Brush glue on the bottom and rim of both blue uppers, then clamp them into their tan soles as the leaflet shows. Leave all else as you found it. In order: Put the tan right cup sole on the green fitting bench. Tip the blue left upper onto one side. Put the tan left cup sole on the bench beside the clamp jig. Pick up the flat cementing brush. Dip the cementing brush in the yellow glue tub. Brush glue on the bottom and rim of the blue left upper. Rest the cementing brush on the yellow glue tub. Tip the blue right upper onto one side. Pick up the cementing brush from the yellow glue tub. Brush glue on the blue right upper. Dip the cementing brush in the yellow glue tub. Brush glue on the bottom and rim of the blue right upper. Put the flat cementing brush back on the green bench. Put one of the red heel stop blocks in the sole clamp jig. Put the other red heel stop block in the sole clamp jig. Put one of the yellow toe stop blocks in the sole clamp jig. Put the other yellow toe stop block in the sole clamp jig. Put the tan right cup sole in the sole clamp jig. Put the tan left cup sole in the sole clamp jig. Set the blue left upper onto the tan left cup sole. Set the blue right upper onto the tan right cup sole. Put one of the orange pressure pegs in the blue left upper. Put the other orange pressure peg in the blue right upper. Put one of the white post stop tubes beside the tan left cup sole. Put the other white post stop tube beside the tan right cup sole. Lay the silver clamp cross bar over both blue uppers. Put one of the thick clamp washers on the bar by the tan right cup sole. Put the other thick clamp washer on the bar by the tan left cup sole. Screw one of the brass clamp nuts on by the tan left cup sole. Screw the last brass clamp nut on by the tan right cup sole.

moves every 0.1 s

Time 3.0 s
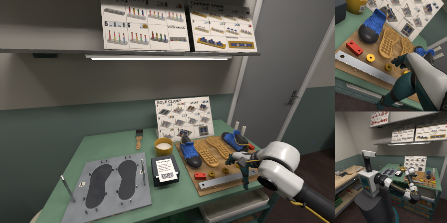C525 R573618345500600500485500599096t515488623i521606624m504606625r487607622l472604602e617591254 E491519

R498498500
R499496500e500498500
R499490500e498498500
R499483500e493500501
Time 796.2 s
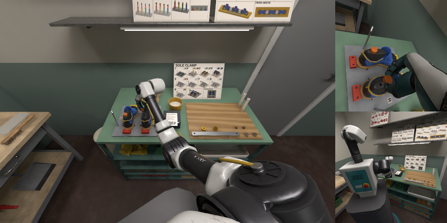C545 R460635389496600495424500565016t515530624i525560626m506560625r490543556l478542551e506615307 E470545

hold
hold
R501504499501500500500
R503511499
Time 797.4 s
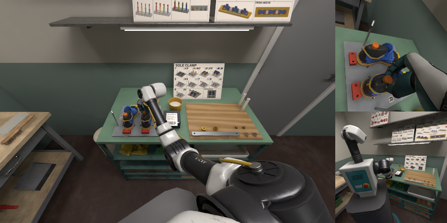C545 R461640389496600497424499565016t516529624i525560626m507560625r490543556l478542551e508617306 E470545

R500502498
R500503498
R499503498
R499504498
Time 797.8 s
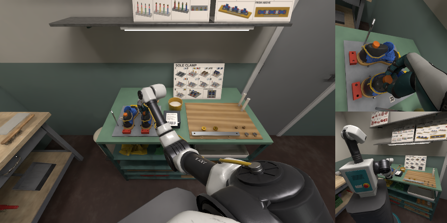C545 R461642389496600496424499565016t517529624i525560626m507560625r490543556l478542551e508617306 E470545

R499504498
R500504499
R500503499
R500504499
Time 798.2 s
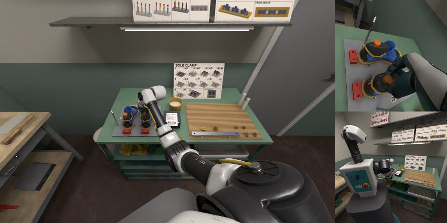C545 R461645389496600497424499565016t517529624i525560626m507560625r490543556l478542551e508618305 E470545

R500504498t502518494
R500503498
hold
hold
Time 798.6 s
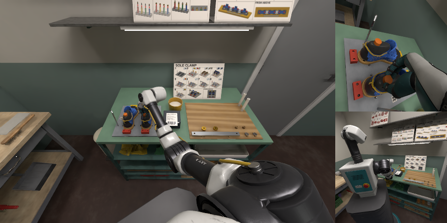C545 R461646389496600497424499565016t516529624i525560626m507560625r490543556l478542551e508618305 E470545

Rt501509498i498494498m500498499
Rt500500501i500499500m500499500
Rt500498500i500502500m500502500
Rt500496500i500504500m500504500
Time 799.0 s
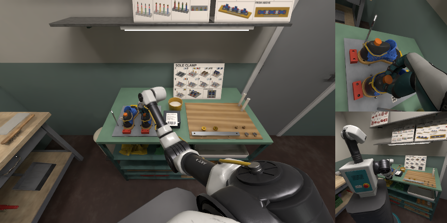C545 R461646389496600496424499565019t516527625i525562626m507561625r490543556l478542551e508618305 E470545

Rt500491499i501514499m500512500r500499502l500499501
Rt499491500i499513499m500512500r500497503l501497503
R499497499t499497500i499507499r500498506l501498505
Rr500499504l500499503
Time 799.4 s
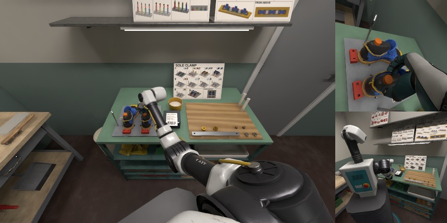C545 R461646389496600496424499565039t516520625i524574625m507573625r490540560l479539555e508618305 E470545

R501489499i499498500m499500500l500500502
R503476499500501500500m500499500r500500502l500500502
R516465500498505500500
R536463500495510499500r500500502
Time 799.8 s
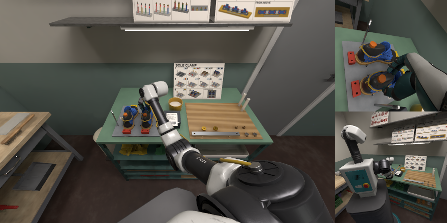C545 R466637389496600495427501568036t515521625i523572625m507573625r490540563l478539557e509617306 E470545

R553466501493515499500r500500502l501500502
R561471502492518499500r500500502
R563479502493519498500r500500502
R564487504495519497500r500500502l500500501
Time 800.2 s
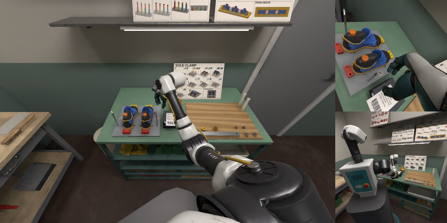C545 R490626390495599487447509584036t515521625i523572625m507573625r490540565l479539559e525617312 E470545

R564495506496519497500
R564502509498519496500
R565506512499518496500
R564508513500517496500
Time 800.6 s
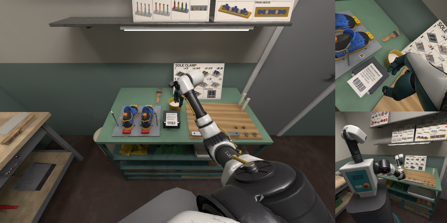C545 R518628395496599485471514595036t515521625i523572625m507573625r490540566l479539559e548615313 E470545

R564508513501517496500
R563507512501518496500
R564505512501518495500
R565503511500519495500
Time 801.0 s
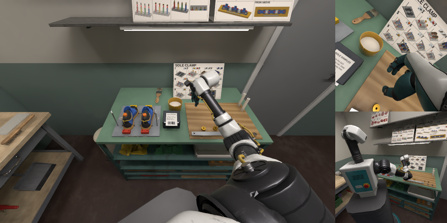C545 R544632401499599486497514599036t515521625i523572625m507573625r490540566l479539559e566609311 E470545

R564501509500519496500
R565499508501520496500
R566498506501521496500
R566498504501522497500
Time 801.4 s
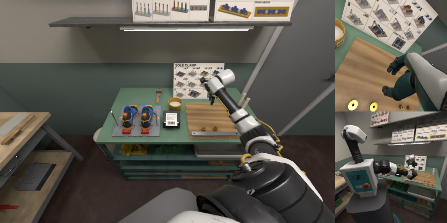C545 R572632404499599486527513595036t515521625i523572625m507573625r490540566l479539559e579600309 E470545

R565499503503521498500
R566501503504520498500
R566502501505519498500
R565501500506517498500
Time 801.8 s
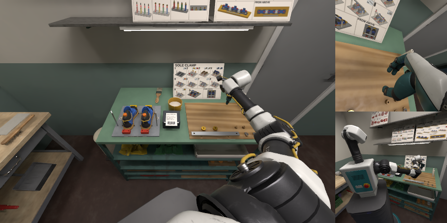C545 R599633406498600492553508584036t515521625i523572625m507573625r490540566l479539559e587592307 E470545

R557499499507514498500
R544498498506510498500
R527498497504507498500
R511498498
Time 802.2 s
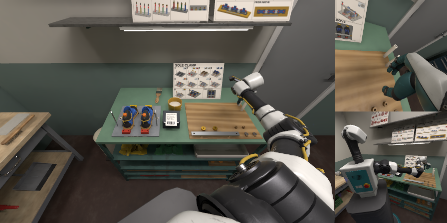C545 R616633406499600500564501577036t515521625i523572625m507573625r490540566l479539559e592587306 E470545

R501498498
hold
hold
hold
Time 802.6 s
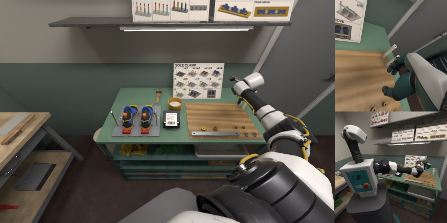C545 R616633406500600500564500577036t515521625i523572625m507573625r490540566l479539559e592587305 E470545

hold
hold
R498498498
hold
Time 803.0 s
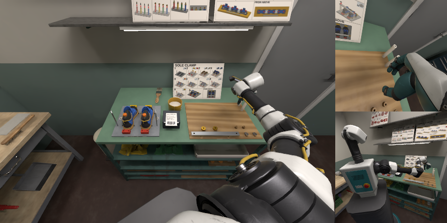C545 R616633406500600500564500577036t515521625i523572625m507573625r490540566l479539559e592587306 E470545

hold
hold
B500497500
B501491500
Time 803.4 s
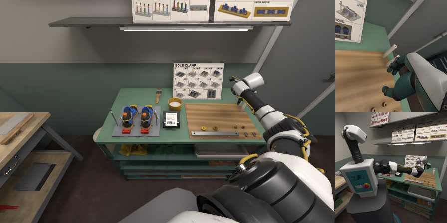C545 R616633407500600500564500577036t515521625i523572625m507573625r490540566l479539559e592587306 E470545

B501482500
B502473500
B503466501
B503461501
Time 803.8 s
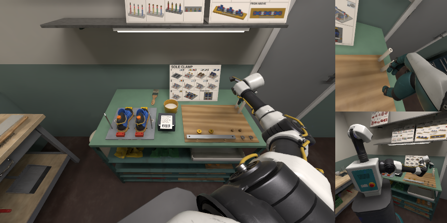C545 R617633407500600500564501577036t515521625i523572625m507573625r490540566l479539559e590587305 E470545

B503458500
B504459500
R497496497 B503463500
B502467500
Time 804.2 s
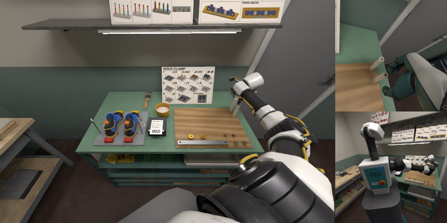C546 R615634406500600499564501577036t515521625i523572625m507573625r490540566l479539559e590587304 E470545

B502474500
B502483500
hold
hold
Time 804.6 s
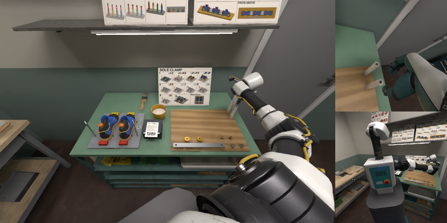C546 R614634406500600499564501577036t515521625i523572625m507573625r490540566l479539559e591586304 E470545

hold
hold
hold
hold
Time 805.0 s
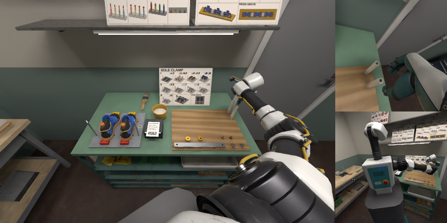C545 R616633406500600500564500577036t515521625i523572625m507573625r490540566l479539559e593587306 E470545

hold
hold
hold
R498510498t500499500i500501500m500501500
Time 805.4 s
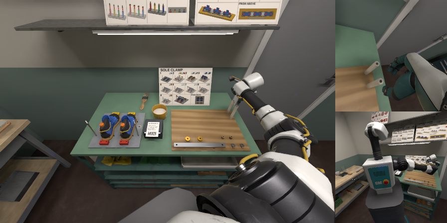C545 R616633406500600500564500577036t515521625i523572625m507573625r490540566l479539559e592587305 E470545

R499523499
R499530499
R499527500501500499500
R499524499
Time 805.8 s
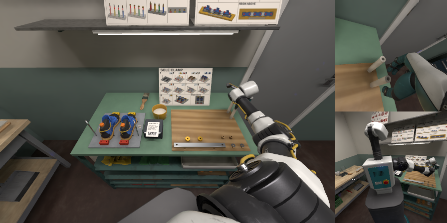C545 R616646407500600500564500577038t515520625i523573625m507574625r490540566l479539559e587594306 E470545

R498520498
R498511498
hold
R500498498
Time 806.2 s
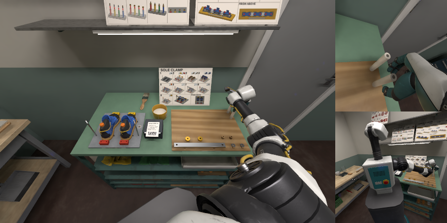C545 R616651407500600500564500577038t515520625i523573625m507574625r490540566l479539559e584597307 E470545

hold
hold
hold
hold
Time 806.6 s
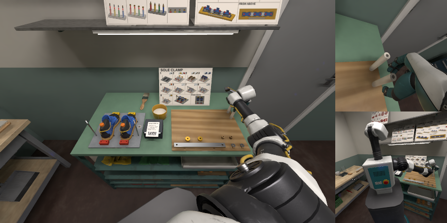C545 R616651407500600500564500577038t515520625i523573625m507574625r490540566l479539559e584597307 E470545

R499497498
hold
R499497499
hold
